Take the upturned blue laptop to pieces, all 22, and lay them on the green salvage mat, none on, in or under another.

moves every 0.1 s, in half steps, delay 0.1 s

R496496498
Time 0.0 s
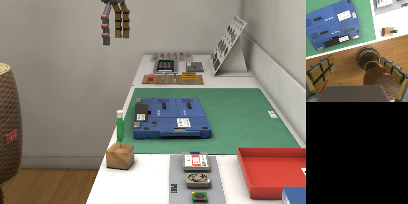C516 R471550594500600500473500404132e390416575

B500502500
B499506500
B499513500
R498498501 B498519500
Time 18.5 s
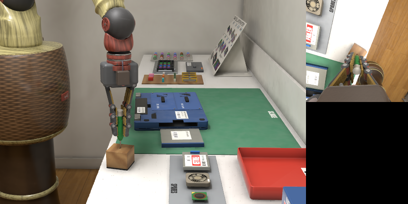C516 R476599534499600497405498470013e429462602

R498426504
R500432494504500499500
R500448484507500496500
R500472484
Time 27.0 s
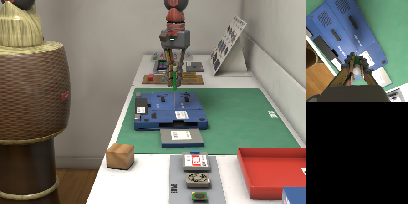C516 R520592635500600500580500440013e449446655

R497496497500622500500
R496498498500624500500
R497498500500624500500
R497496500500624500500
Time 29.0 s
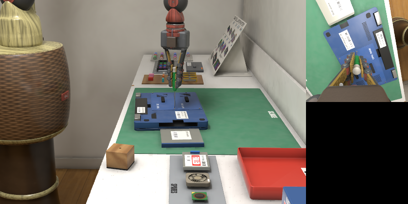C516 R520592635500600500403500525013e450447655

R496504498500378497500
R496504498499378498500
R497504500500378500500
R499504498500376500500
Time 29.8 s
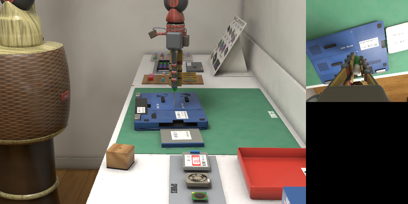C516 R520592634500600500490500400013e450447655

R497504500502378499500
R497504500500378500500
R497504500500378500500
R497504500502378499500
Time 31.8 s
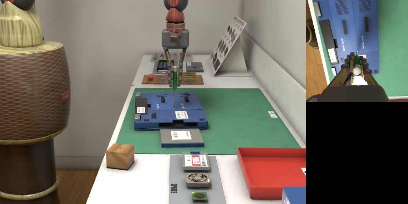C516 R520592634500600500598501481013e449447655

R497498500500624500500
R496496498500622500500
R496496498500622500500
R496496498500624500500
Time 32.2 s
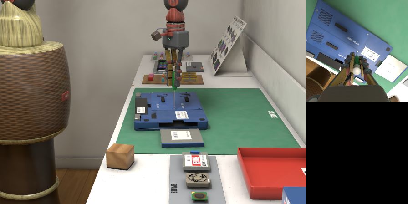C516 R520592635500600500547500412013e449447655

R496498498498624501500
R497496500498622501500
R497496500500622500500
R497496500500624500500
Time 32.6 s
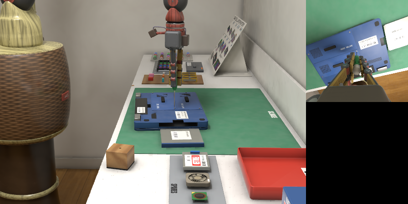C516 R519592634500600500461500408013e449447655

R497498500500624500500
R497496500500622500500
R497498500499622498500
R497500500499620498500
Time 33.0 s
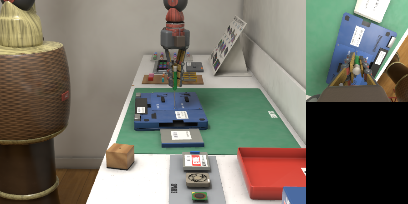C516 R519592635500600500404500472013e449446655

R498504501500608500500
R498506501500588500500
R497504500500552500500
hold
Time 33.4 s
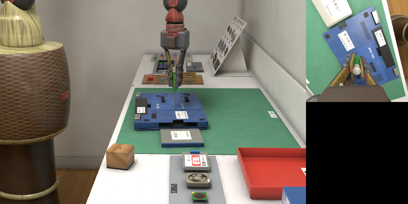C516 R520592635500600500412500547013e449447656

hold
hold
R496504498500452500500
R496504498500404500500
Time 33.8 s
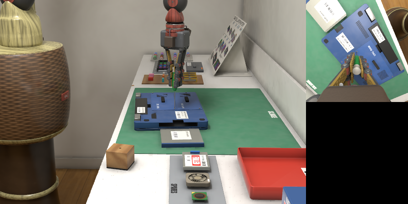C516 R520592635500600500416500554013e449447655

R496504498502380499500
R496504498502378499500
R496504498500378500500
R497504500500378500500
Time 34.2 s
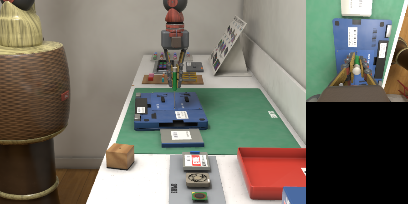C516 R519592635500600500402500482013e449447655

R497504500500378500500
R497504500502378499500
R496504498502378499500
R497504500502378499500
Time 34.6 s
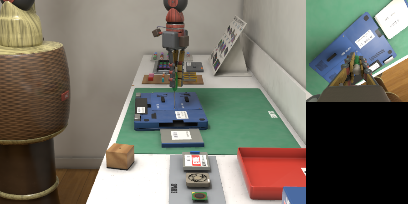C516 R520592634500600500449500414013e449447655

R497504500500378500500
R497504500500376500500
R497504500500376500500
R497504500502378499500
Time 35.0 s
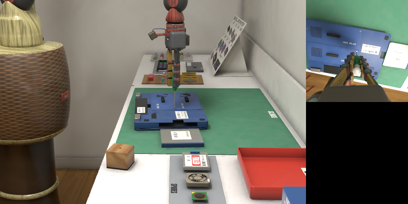C516 R520592634500600500533500406013e449447655

R497504500502378499500
R497504500500378500500
R498504501500378500500
R497504503500378500500
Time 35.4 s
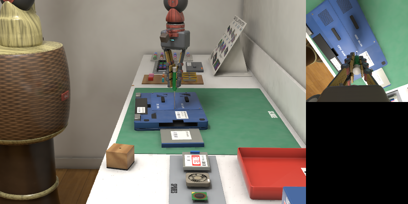C516 R520592634500600500593500463013e449447655

R496504501500378500500
R496504501502378499500
R496504501502378499500
R496502501502384499500
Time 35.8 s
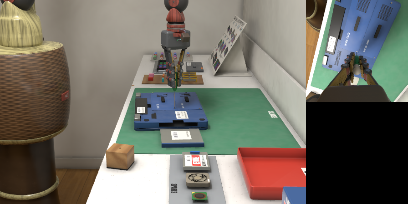C516 R520592635500600500588500547013e449447656

R496498501500424500500
R497492500500478500500
R497492500500542500500
R497492497500592500500
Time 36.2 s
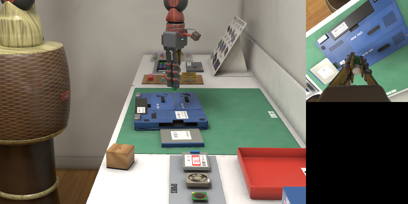C516 R520592635500600500553501584013e449447656

R497494497500618500500
R497496497500622500500
R499496498500622500500
R499496498500624500500
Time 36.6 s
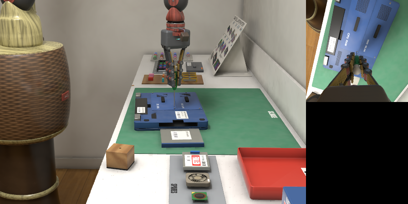C516 R520592635500600500597500525013e448447656

R499496498500624500500
R496496498500622500500
R496496498500622500500
R496496498500624500500
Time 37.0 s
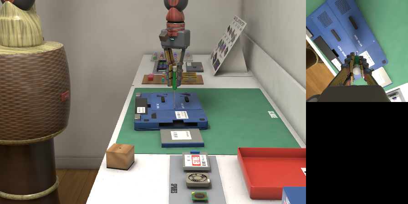C516 R520592635500600500581500441013e448447655

R496498498498624501500
R496498498498622501500
R497498500500622500500
R497496500500624500500
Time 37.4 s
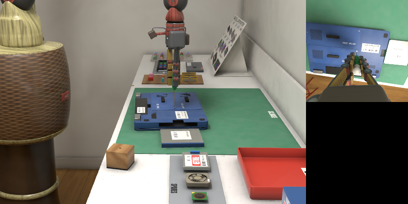C516 R519592634500600500505500400013e448447656

R497496500500624500500
R497496500500624500500
R497496500500622500500
R497496500500622500500
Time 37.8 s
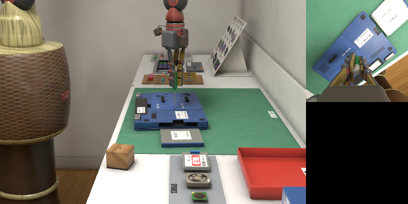C516 R519592635500600500425500434013e448447656

R497498500499624498500
R497500500499622498500
R497504500500608500500
R497506500500586500500
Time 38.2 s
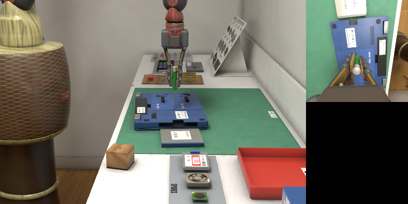C516 R519592635500600500401500516013e448447656

R497504500500550500500
R497504500500520500500
hold
hold
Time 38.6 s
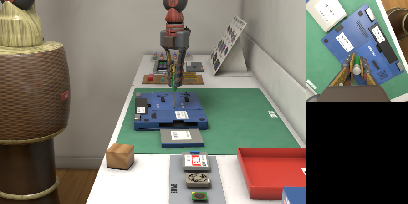C516 R520592635500600500416500554013e449447656

R496504498500450500500
R496504498502402499500
R496504498502380499500
R496504498500378500500
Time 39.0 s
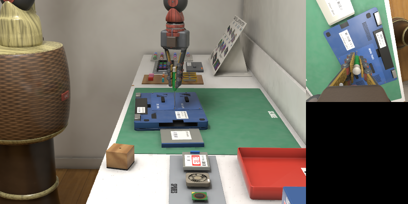C516 R520592635500600500403500525013e449447655

R496504498500378500500
R496504498502378499500
R496504498502378499500
R497504500502378499500
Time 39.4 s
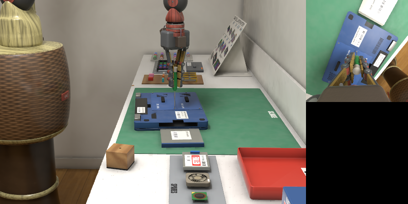C516 R519592634500600500418500443013e449447655

R497504500500378500500
R497504500500378500500
R497504500502378499500
R497504500502376499500
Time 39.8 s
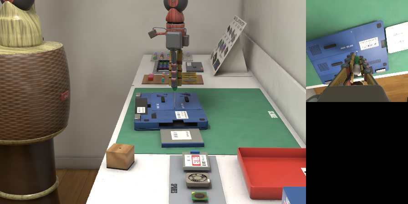C516 R520592634500600500490500401013e449447655

R497504500502376499500
R497504500500378500500
R497504500500378500500
R496504501502378499500
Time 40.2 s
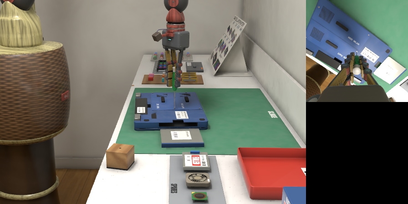C516 R520592634500600500569501428013e449448655

R496504501502378499500
R496504501502378499500
R496504501500378500500
R496504501500378500500
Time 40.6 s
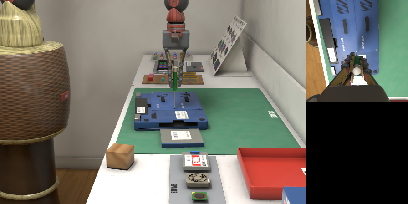C516 R520592634499600500600501505013e449448655

R496504501502378499500
R494504500502384499500
R494504500500424497500
hold
